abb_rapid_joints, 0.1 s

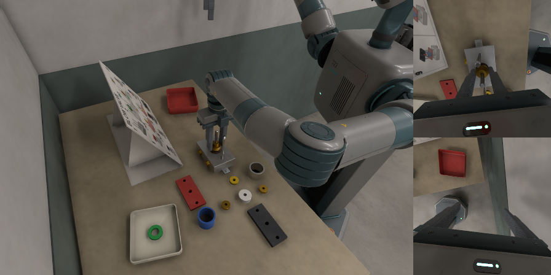R joints -18 131 26 87 128 -94 14, 522 -501 346, 0 0 -100, 0 -100 0, 128. L joints 102 24 -101 103 99 -82 8, 574 65 71, 0 0 -100, -94 -34 0, 39. Torso joints 630. Base. Camera 705 638 694, -12 -70 -71, -99 15 2
T_ROB_R: MoveAbsJ [-17.6,130.8,25.6,86.8,128.4,-94.1,13.9], vmax, fine, tool0;
T_ROB_R: g_MoveTo 128.0;
T_ROB_L: MoveAbsJ [101.9,24.0,-100.5,103.5,99.1,-82.3,7.8], vmax, fine, tool0;
T_ROB_L: g_MoveTo 39.4;
Set_torso [629.7];
Set_base [0.0,0.0,0.0];

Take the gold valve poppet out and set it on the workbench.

T_ROB_R: MoveAbsJ [-17.6,130.7,25.6,86.9,128.4,-94.1,13.9], vmax, fine, tool0;
T_ROB_L: MoveAbsJ [105.9,24.1,-97.6,102.3,103.7,-86.2,6.7], vmax, fine, tool0;
T_ROB_L: g_MoveTo 33.5;
Set_base [0.0,-0.1,0.0];
